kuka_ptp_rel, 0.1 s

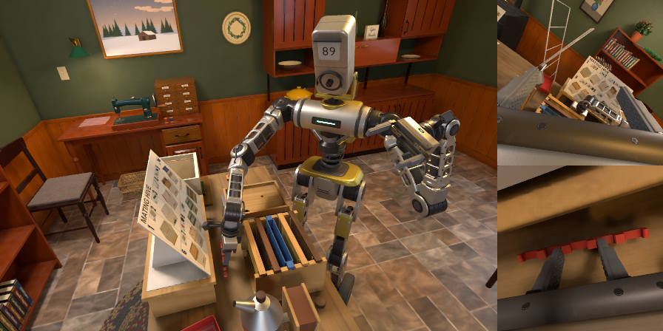R joints 65 13 -75 44 -126 75 80, 603 -178 23, 15 -15 -98, -73 -69 -1, 47. L joints 31 36 30 138 -102 85 28, 395 254 488, 83 -56 -7, -49 -78 39, 110. Torso joints 467. Base. Camera 1110 312 826, -70 -49 -51, -55 83 -5

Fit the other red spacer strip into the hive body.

R: PTP_REL {A1 1.23, A2 1.95, A3 0.42, A4 3.93, A5 0.58, A6 2.69, A7 1.01}
R: GRIP(37.2)
